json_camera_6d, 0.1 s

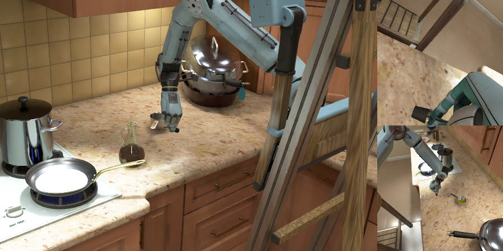R -67 7 1866, -22 82 54, 31 58 -75, 0, tips 15 38 124, 16 55 126, 7 44 64, -10 42 58, -22 42 52. Camera 1810, 6 -91 -42
{"arm": {"position": [-0.067, 0.007, 1.866], "rotation": [0.926, -0.003, 0.378, 0.310, 0.579, -0.754], "gripper": 0.000, "thumb": [0.015, 0.038, 0.124], "index": [0.016, 0.055, 0.126], "middle": [0.007, 0.044, 0.064], "ring": [-0.010, 0.042, 0.058], "little": [-0.022, 0.042, 0.052]}}

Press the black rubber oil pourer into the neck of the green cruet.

{"arm": {"position": [-0.077, -0.015, 1.845], "rotation": [0.917, 0.180, 0.357, 0.206, 0.552, -0.808], "gripper": 0.000, "thumb": [0.016, 0.047, 0.122], "index": [0.017, 0.047, 0.123], "middle": [0.007, 0.044, 0.064], "ring": [-0.010, 0.041, 0.059], "little": [-0.021, 0.041, 0.053]}}
